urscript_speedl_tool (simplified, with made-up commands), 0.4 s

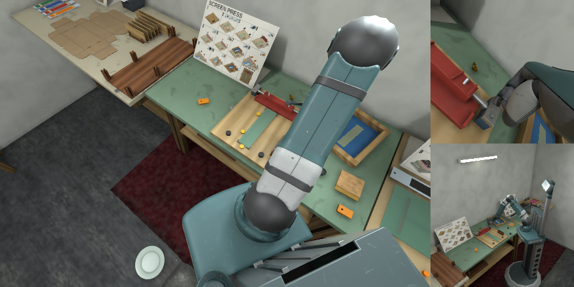R 411 715 598, 9 99 14, 52 -17 84, 0, tips 21 44 80, 19 39 120, 6 44 74. Base. Camera 766, 0 87 50, 100 0 0

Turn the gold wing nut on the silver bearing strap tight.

speedl(in_tool([-0.001, 0.036, 0.006, 0.00, 0.00, 0.00]), a=5)
rq_move(255)
set_thumb([0.000, 0.000, 0.000])
set_index([0.000, 0.000, 0.000])
set_middle([0.000, 0.000, 0.000])
set_base([0.000, 0.000, 0.000])
